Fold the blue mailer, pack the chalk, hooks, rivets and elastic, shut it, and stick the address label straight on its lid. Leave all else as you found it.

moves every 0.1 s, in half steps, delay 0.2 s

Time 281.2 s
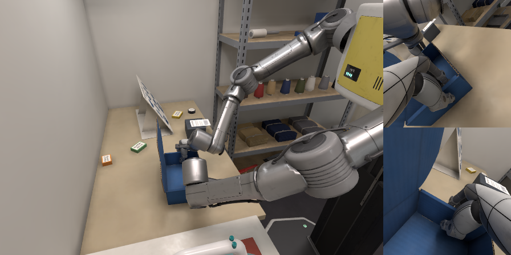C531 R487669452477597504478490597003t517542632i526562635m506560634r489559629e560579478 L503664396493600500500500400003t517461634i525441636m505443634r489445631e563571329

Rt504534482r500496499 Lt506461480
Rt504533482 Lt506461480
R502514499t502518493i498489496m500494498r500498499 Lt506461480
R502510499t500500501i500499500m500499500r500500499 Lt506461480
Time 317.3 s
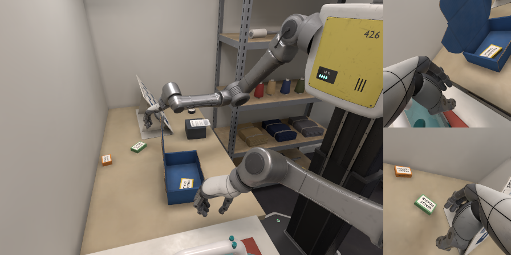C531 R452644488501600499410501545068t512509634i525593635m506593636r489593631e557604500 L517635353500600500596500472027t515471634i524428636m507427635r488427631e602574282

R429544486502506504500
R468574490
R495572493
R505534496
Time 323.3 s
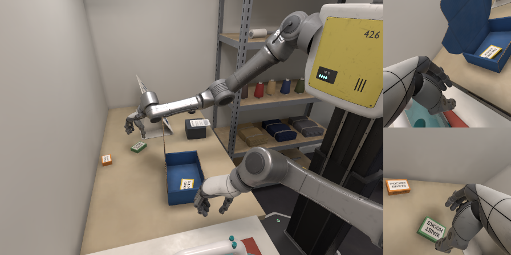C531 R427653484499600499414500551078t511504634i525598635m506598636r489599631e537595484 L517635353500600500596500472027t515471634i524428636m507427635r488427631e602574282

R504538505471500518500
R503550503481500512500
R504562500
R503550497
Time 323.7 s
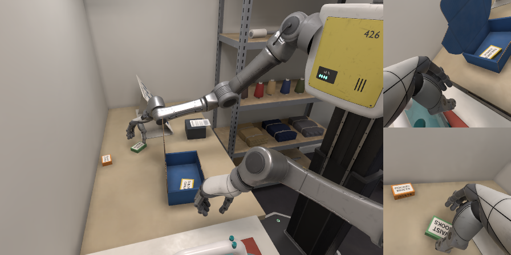C531 R427662484487597478414500551078t511504634i525598635m506598636r489599631e543599487 L517634354500600500596500472027t515471634i524428636m507427635r488427631e602574282

R503532497
R504514498
hold
hold
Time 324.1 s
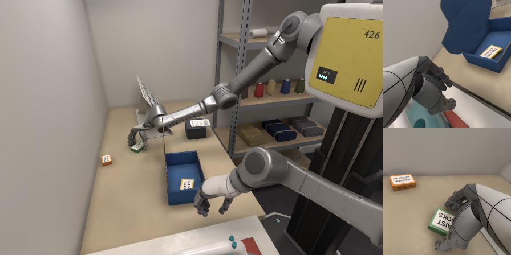C531 R426672484487596477414500550078t511504634i525598635m506598636r489599631e541599483 L517635353500600500596500472027t515471634i524428636m507427635r488427631e602574282

hold
hold
hold
R501498497
hold
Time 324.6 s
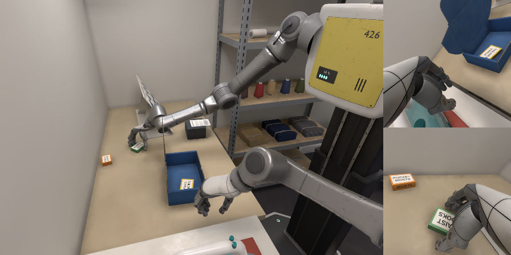C531 R427672484486596477414500551078t511504634i525598635m506598636r489599631e541599483 L517635353500600500596500472027t515471634i524428636m507427635r488427631e602574282

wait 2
Rt501504500i500496500m500497500r500497500
Rt501506500i500495500m500495500r500495500
Ri500495500m500495500
Rt501505500i500495500m500495500r500495500
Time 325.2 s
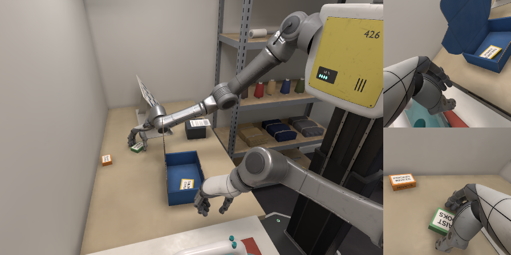C531 R426672484486596477414500550074t511506634i525596635m506596636r489597631e541599482 L517635353500600500596500472027t515471634i524428636m507427635r488427631e602574282

Rt501505500i500495500m500495500r500495500
Rt501505500i500495500m500495500r500495500
Rt501504500i500495500m500495500r500495500
Rt501504500i500495500m500495500r500495500
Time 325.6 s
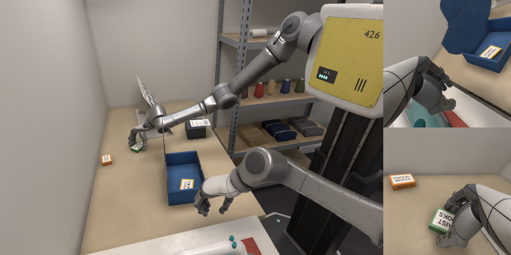C531 R426672484486596477414500550061t512513634i525589635m506589636r489591631e541599482 L517635353500600500596500472027t515471634i524428636m507427635r488427631e602574282

Rt501504500i500495500m500495499r500495500
Rt501504500i500495500m500495499r500495500
Ri500495500m500495500r500495500
Rt500499500i500499500m500501500r500495500
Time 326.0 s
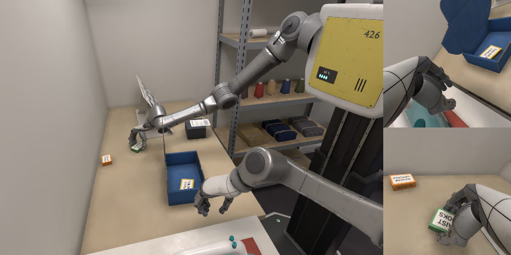C531 R426672484486596477414500550049t513517634i525583635m506583635r489586631e541599482 L517635353500600500596500472027t515471634i524428636m507427635r488427631e602574282

Rt500506500i500498500m500499500r500494500
Rt501514498i499494499m500498499r500497500
Rt501519497i499491498m500496499r500499500
Rt501517497
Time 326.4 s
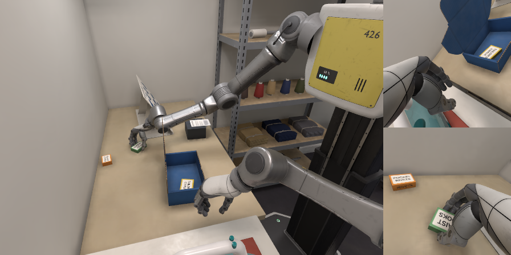C531 R426672484486596477414500550047t513518634i525581636m506582635r489581631e541599482 L517635353500600500596500472027t515471634i524428636m507427635r488427631e602574282

Rt501518497i500489498m500494499
Rt501518497
Rt501518497
R504496498498500501500t501518497m500495499
Rt501518497i499490499
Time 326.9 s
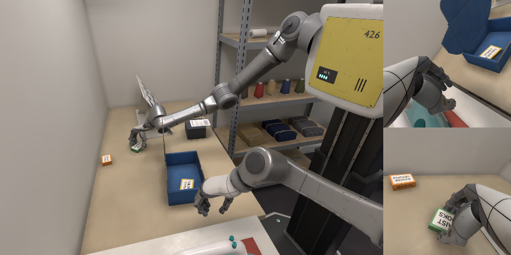C531 R426672484486596477414500551045t513519634i525580635m506581635r489581631e541599482 L517635353500600500596500472027t515471634i524428636m507427635r488427631e602574282

Rt501518497
R502472499t501518497i499490498
R502430499t501518497
R504400498t501518497e512498540
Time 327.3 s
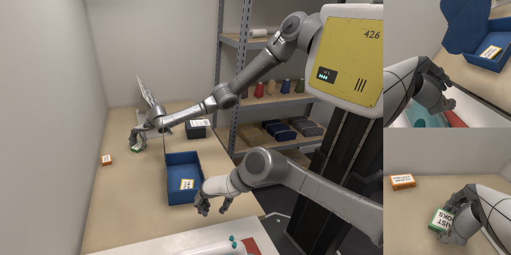C531 R426672484486596476414500551045t513519634i525580636m507581635r489582631e541599483 L517635353500600500596500472027t515471634i524428636m507427635r488427631e602574282

R511392500t501518497
R529404503500496500500t501518497
R561430507499490498500t501518497
R588456509499484498500t501518497
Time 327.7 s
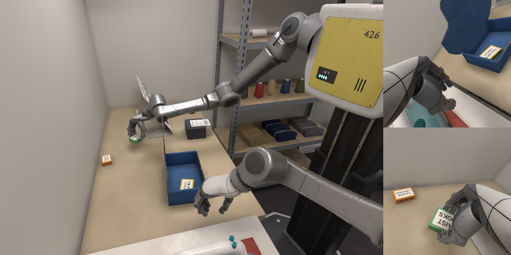C531 R427654484486596477414499551045t513520634i525580635m507581635r489582632e545600491 L517635354500600500596500472027t515471634i524428636m507427635r488427631e602574282

R600476513500482500500t501518497
R606488515499482498500t501518497e587512564
R607494512499482498500t501518497e586504562
R605496509499482498500t501518497e588500557
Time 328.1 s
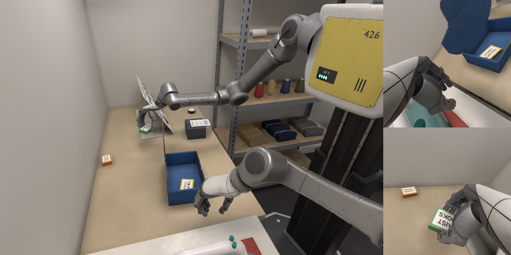C531 R444644486488596476409499542045t513520634i525580635m507581635r489582632e561604504 L517635353500600500596500472027t515471634i524428636m507427635r488427631e602574282

R606496504497482499500t501518497e586496551
R600496485497480499500t501518497
R588496457499478498500t501518497
R571498432499478498500t501518497
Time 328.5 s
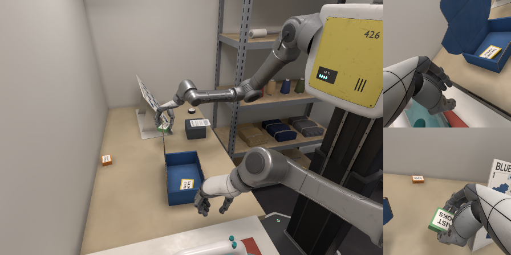C531 R467643488491596474405499530045t513520634i525580635m507581635r489582632e582605516 L517635354500600500596500472027t515471634i524428636m507427635r488427631e602574282

R550500410499480498500t501518497
R533502400499482498500t501518497
R522502396499484498500t501518497
R520500397498484501500t501518497
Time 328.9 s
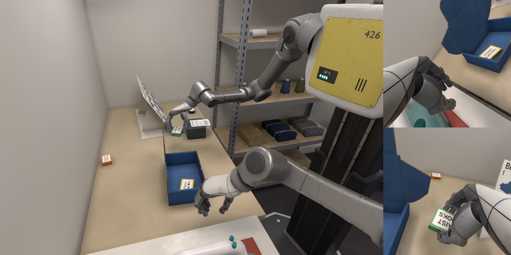C531 R483643475495596473401500516045t513520634i525580635m507581635r489582632e592606517 L517634353500600500596500472027t515471634i524428636m507427635r488427631e602574282

R522500396498484501500t501518497
R523504398500484500500t501518497
R521510398500484500500t501518497e475516456
R516532413497486499500t501518497
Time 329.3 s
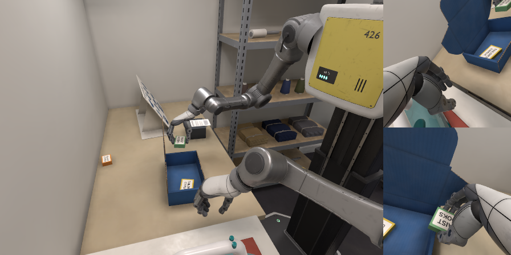C531 R487644452499596473400500504045t513520634i525580635m507581635r489582632e589611508 L517635353500600500596500472027t515471634i524428636m507427635r488427631e602574282

R512560439497490499500t501518497r500498499
R508584467500494500500t501518497
R504596490t501518497
R503586501t501518497r500499500
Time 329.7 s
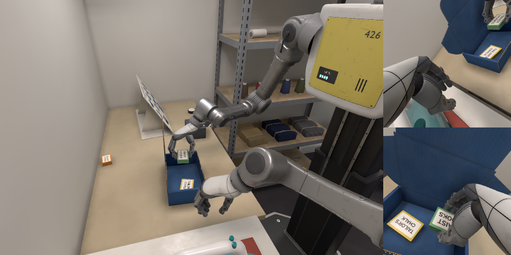C531 R490652433502596473400500494045t513519634i525580635m507581635r489582631e587615499 L517635353500600500596500472027t515471634i524428636m507427635r488427631e602574282

R503560503t501518497
R503532503t501518497
Rt501518497
Rt501518497
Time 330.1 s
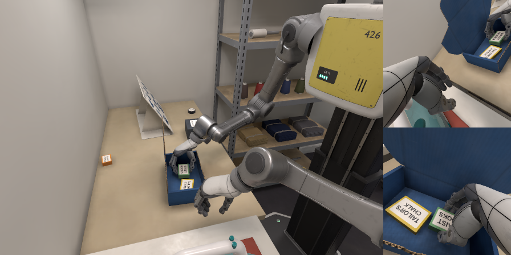C531 R491670431503596473400501492045t513520634i525580635m507581635r489582631e590617494 L517635353500600500596500472027t515471634i524428636m507427635r488427631e602574282

R501498502t501518497
Rt501518497
Rt500509499i499495500m500497500r500499500
Rt500499500i500499500m500499500r500499500
Ri500501500m500501500r500501500
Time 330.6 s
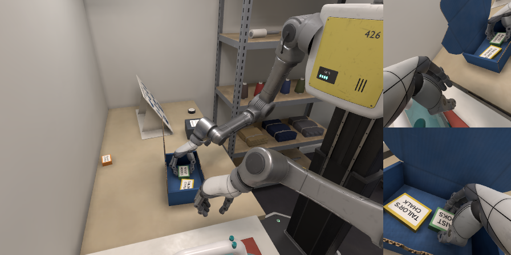C531 R491671432502596473400500493045t513520634i525580635m507581635r489582631e590618493 L517635353500600500596500472027t515471634i524428636m507427635r488427631e602574282

hold
Rt500501500i500501500m500502500r500502500
Rt500499500i500501500r500502500
Rt499496500i500505500m500505500r500505500
Rt499492500i500508500m500508500r500508500
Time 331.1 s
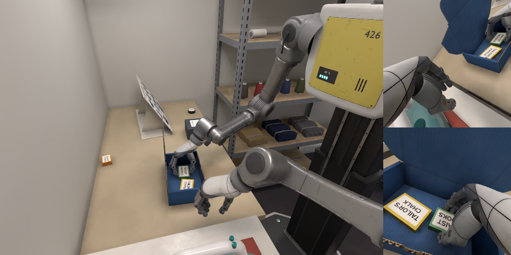C531 R491671432502596473400500493049t513517634i525582636m507583636r489583631e590618493 L517635353500600500596500472027t515471634i524428636m507427635r488427631e602574282

Rt499492500i500509500m500509500r500509500
hold
Rt500498500m500502500
hold
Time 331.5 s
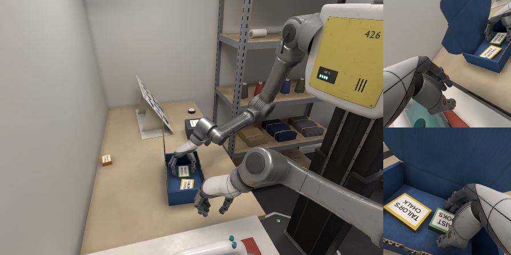C531 R491671432502596473400500493066t512509634i525591636m507592636r489593631e590618493 L517635353500600500596500472027t515471634i524428636m507427635r488427631e602574282

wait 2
R502474499
R502432499
R502404504
R502394510e472484533
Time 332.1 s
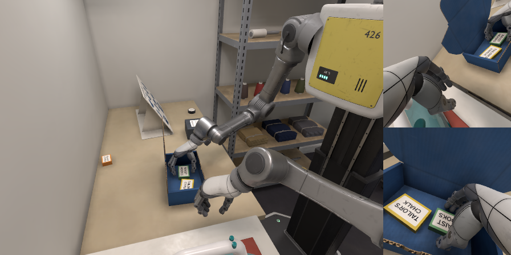C531 R491669432502596473400500493069t512508634i525593636m507593636r489594631e590617494 L517635353500600500596500472027t515471634i524428636m507427635r488427631e602574282

R498408531503496501500
R493436563506494504500
R491458588506492504500
R491470599507490506500
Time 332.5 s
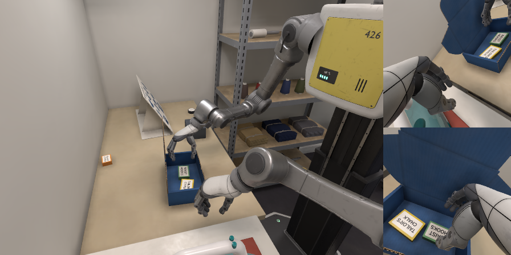C531 R490649435501596474400499492069t512508634i525593636m507593636r489594631e586614501 L517635353500600500596500472027t515471634i524428636m507427635r488427631e602574282

R493480578504492505500
R498490538
R500496506503500501500
hold
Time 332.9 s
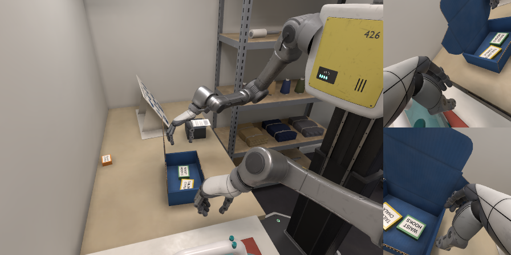C531 R488642454499598478401496485069t512508634i525593636m507593636r489594631e587606517 L517634354500600500596500472027t515471634i524428636m507427635r488427631e602574282

R503498497500500500500
hold
Re494504502 L503496501e497502499
R503496501e492512506 Le494506496
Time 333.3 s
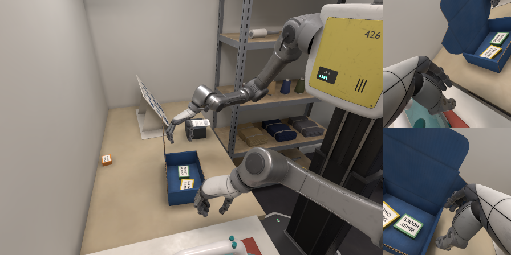C531 R488642454499598479401496485069t512508634i525593636m507593636r489594631e587605518 L517635353500600500596500472027t515471634i524428636m507427635r488427631e602574282

Re488520507 Le493510494
Re485524506 Le493512492
Re483526507 L502496499e491514493
Re483526507 Le490514491
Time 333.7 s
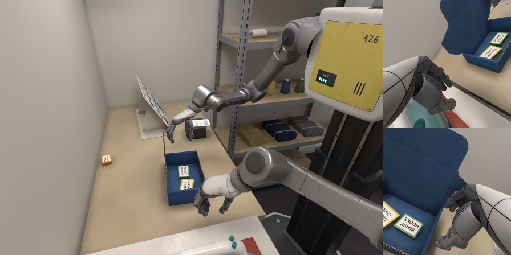C531 R488642455499598478401496485069t512508634i525593636m507593636r489594631e586607519 L517634353500600500596500472027t515471634i524428636m507427635r488427631e602575281

Re483526507 Le490514491
R502498499e483524507 L502498499e491512493
R502498499e484522504 Le491512495
Re486516503 Le494508496
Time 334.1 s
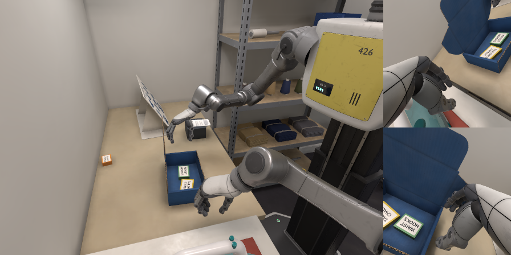C531 R488642455499598478401496485069t512508634i525593636m507593636r489594631e584613521 L517634353500600500596500472027t515471634i524428636m507427635r488427631e600579279

hold
hold
hold
hold
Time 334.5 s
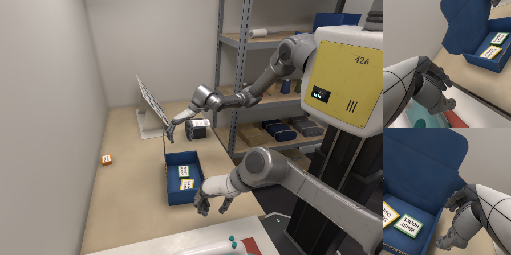C531 R488642455499598478401496485069t512508634i525593636m507593636r489594631e582617522 L517634353500600500596500472027t515471634i524428636m507427635r488427631e599580278

hold
L503500501
R503500503 B500500501
R505500507500502500500 L500500504500502500500 B500500503
R506498510 L497498510 B500500505
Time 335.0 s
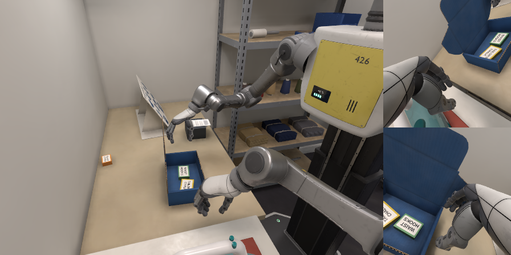C531 R488642455499598478401496485069t512508634i525593636m507593636r489594631e582617522 L517634354500600500596500472027t515471634i524428636m507427635r488427631e599580278

R508496514500502500500 L496498512500502500500 B500500507
R508498519500504500500 L495498515500504500500 B500499509
R509498522500506500500 L494498518500506500500 B500499511
R511498528500506500500 L494498522501506502500 B500499513
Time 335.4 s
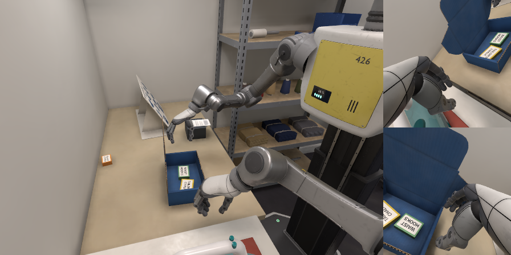C531 R488642455499598478401496485069t512508634i525593636m507593636r489594631e582616522 L517635354501600500596500472027t515471634i524428636m507427635r488427631e599581279

R512498530501506502500 L493498525501506502500 B501499515
R513498531501506502500 L489498526500506500500 B501499516
R514498533500506500500 L487498527500506500500 B500500517
R515498537500508500500 L489500531500508500500 B500500519
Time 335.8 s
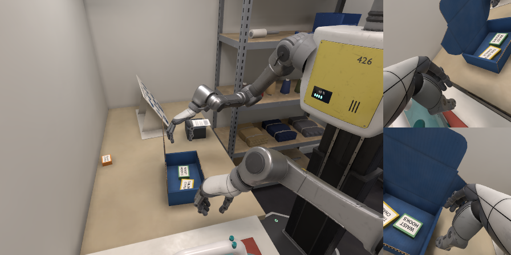C531 R488642455499598478401495486069t512508634i525593636m507593636r489594631e582615523 L517634354500600500596500472027t515471634i524428636m507427635r488427631e601581280

R517498541500508500500 L490498532501508502500 B500499520
R517498543502508499500 L487498536501508502500 B500499521
R516498545502508499500 L485498537500508500500 B501499522
R516498545500510500500 L485498537500510500500 B501498522
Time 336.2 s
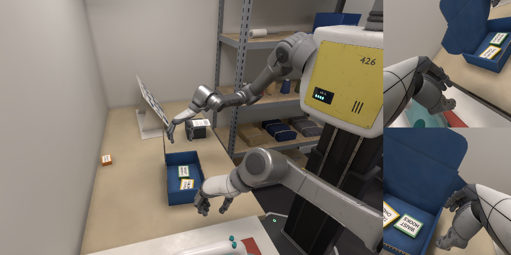C531 R488642455499598478401496486069t512508634i525593636m507593636r489594631e582614523 L517635354500600501596500472027t515471634i524428636m507427635r488427631e603582282

R517500547500510500500 L485498537500510500500 B500498523
R520498548500510500500 L486498540500508500500e467496520 B500499523
R520498548500510500500 L486498540501508502500e467496520 B501499524
R519498546501508502500 L485496538501510502500 B501499524
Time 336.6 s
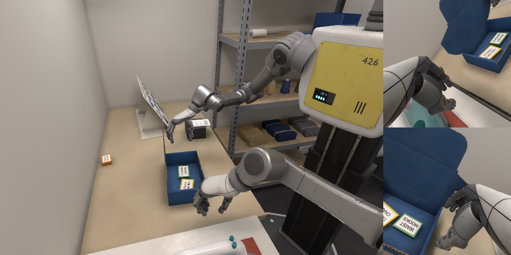C531 R488642455499598478401496486069t512508634i525593636m507593636r489594631e582611524 L517635354501600500596499472027t515471634i524428636m507427635r488427631e605582285

R517498547503508501500 L485498538500510500500 B500499523
R518498549502510499500 L485500538500510500500 B500499523
R519498546500510500500 L485498538501510502500 B501499523
R518498544500510500500 L487496536501508502500 B501499522
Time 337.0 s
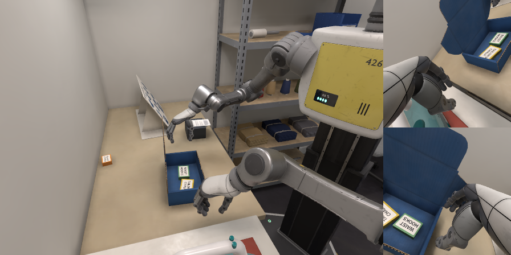C531 R488642455499598479401496485069t512508634i525593636m507593636r489594631e583609524 L517635354501600500596499472027t515471634i524428636m507427635r488427631e607581287

R517498543500508500500 L486498534500508500500 B500499521
R517498541500508500500 L488498533500508500500 B500499520
R516498539500508500500 L490496532501508502500 B500499519
R514500535500506500500 L489498531501506502500 B500499518
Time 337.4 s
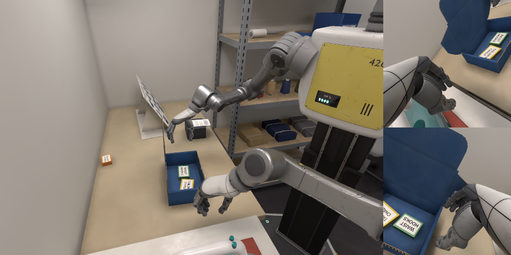C531 R488642455499598478401496486069t512508634i525593636m507593636r489594631e584606524 L517635354501600500596499472027t515471634i524428636m507427635r488427631e609581289

R514498533500506500500 L489498526500506500500 B500499516
R512498530500506500500 L493498525500506500500 B501499515
R511498526500506500500 L493498520500504500500 B501499513
R509498522 L494498518501504502500 B500500511
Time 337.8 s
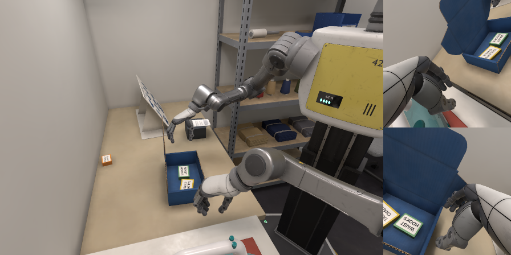C531 R488642455499598478401496486069t512508634i525593636m507593636r489594631e584604523 L517634354500600500596500472027t515471634i524428636m507427635r488427631e611581292

R508500520501504502500 L495498515501504502500 B500500510
R509498516501504502500 L499498513500504500500 B500499508
R506498510 L499498509 B500499505
R503498507 L499498507 B500500503
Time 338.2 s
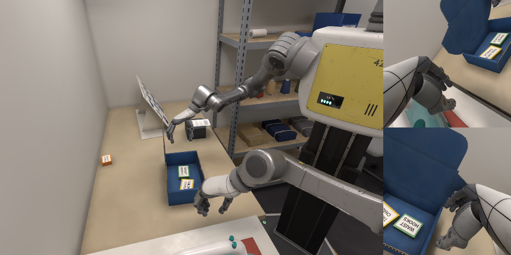C531 R488642455499598478401495486069t512508634i525593636m507593636r489594631e585603523 L517635353500600501596500472027t515471634i524428636m507427635r488427631e613581293

hold
R504496500
hold
R503498501500502500500
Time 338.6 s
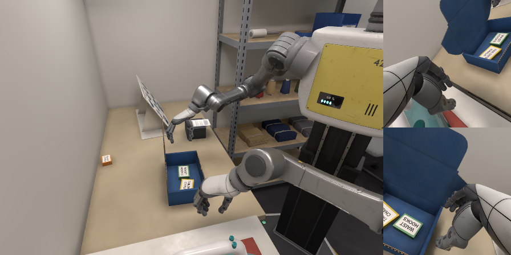C531 R488642455499598478401496485069t512508634i525593636m507593636r489594631e585602523 L517635354501600501596500472027t515471634i524428636m507427635r488427631e612581294

hold
R502498499500500500500
L503498501
hold
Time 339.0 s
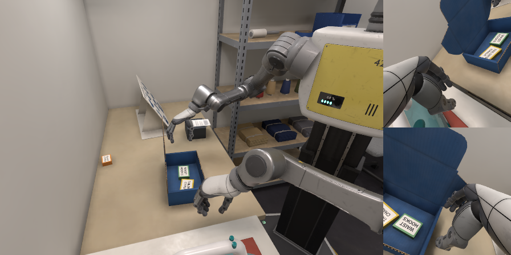C531 R488642455499598478401496486069t512508634i525593636m507593636r489594631e585602523 L517635354500600501596500472027t515471634i524428636m507427635r488427631e613581294

hold
R492498544503498501500t500499500i500502500m500502500r500501500
R483500589503496503500t499497500i500504500m500504500r500504500
R479500608504496505500
R476500605504494505500
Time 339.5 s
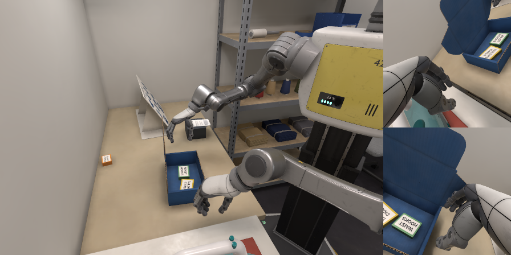C531 R487642459499598479401496485069t512508634i525593636m507593636r489594631e585600524 L517635354500600501596500472027t515471634i524428636m507427635r488427631e612581294

R459500586504494505500
R436500561507494506500
R414500527507494506500
R403500495507494506500
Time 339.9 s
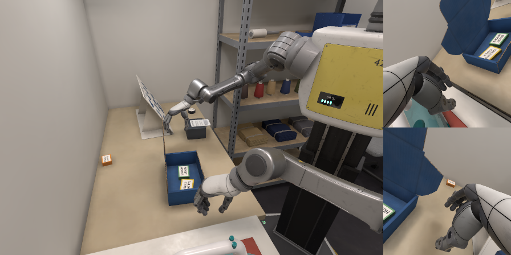C531 R480643481497598482402493480075t511505634i525597636m507597636r489598631e586585533 L517634354500600501596500472027t515471634i524428636m507427635r488427631e612581294

R401500476507496506500
R402498467507496506500
R404498461506496504500
R405498459504496505500
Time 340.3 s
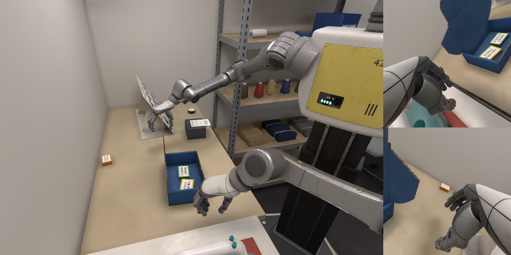C531 R459644482495599486403491475075t511505634i525597636m507597636r489598631e567584532 L517635354501600501596500472027t515471634i524428636m507427635r488427631e613581294

R403498460505496507500
R403498460505494507500
R403498458504494505500
R403498458507496506500
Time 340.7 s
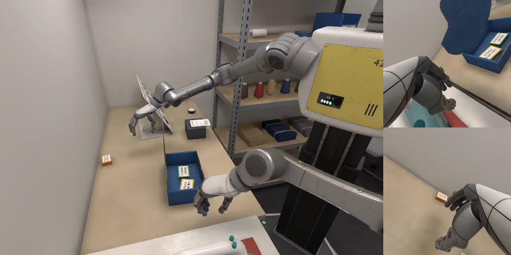C531 R437644474492599489405489472075t511505634i525597636m507597636r489598631e545586523 L517635354500600501596500472027t515471634i524428636m507427635r488427631e613581294

R405500459507496506500
R405502459505496507500
R405510459505496507500
R413526462504496505500
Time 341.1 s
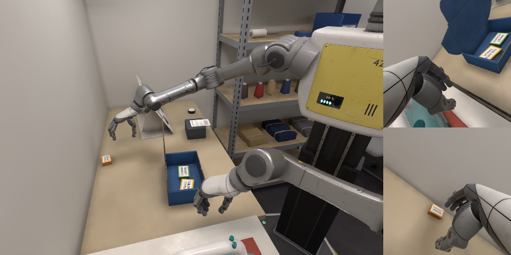C531 R415645466490599492406488467075t511505634i525597636m507597636r489598631e526586509 L517635354500600501596500472027t515471634i524428636m507427635r488427631e613581293

R448556474
R484580487503498503500
R502556495
R505518496
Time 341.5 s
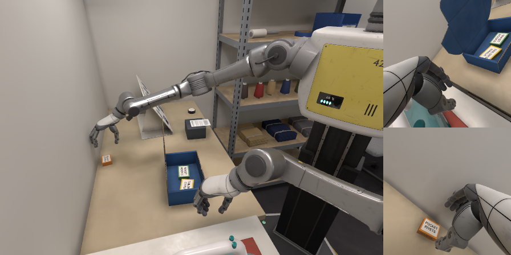C531 R396652459488599494408487464075t511505634i525597636m507597636r489598631e511588489 L517635354500600501596500472027t515471634i524428636m507427635r488427631e613581293

hold
Rm499502500
hold
hold
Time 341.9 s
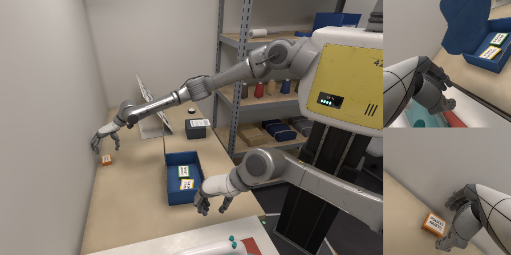C531 R396659459487599495408486464075t511505634i525597636m507596636r489598631e510591485 L517634354500600501596500472027t515471634i524428636m507427635r488427631e613581293

R506516489m500502499
R508534482
R505540485
R503536492
